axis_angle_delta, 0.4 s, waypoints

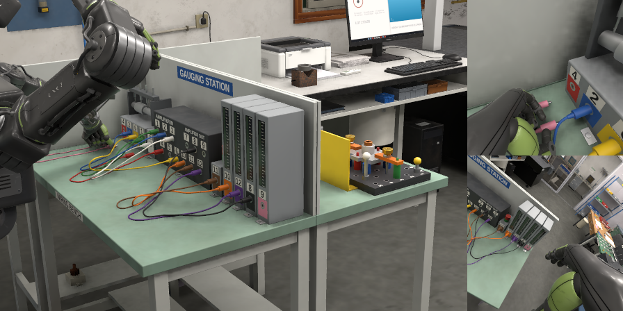R 301 -165 441, 0 0 -100, 100 0 0, 96, tips 15 -12 123, 21 106 124, 4 106 125, -13 107 122, -28 104 102. L 573 654 7, 49 -8 -87, -1 -100 9, 6, tips 17 -31 106, 18 -63 108, 6 -43 74, -10 -40 66, -22 -39 60. Base. Camera -261 -1505 710, 50 81 -31, 85 -53 -3

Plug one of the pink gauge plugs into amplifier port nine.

right position: 0.0 0.1 -0.1; rotation: 0.82 -0.56 -0.10 0.1; thumb: 0.0 0.0 0.0
left position: 0.1 -0.3 -0.8; gripper: 0.6; thumb: 0.1 0.0 0.1; index: 0.0 0.0 0.0; middle: 0.0 0.0 0.0; ring: 0.0 0.0 0.0; little: 0.0 0.0 0.0
base: 0.0 0.0 0.0
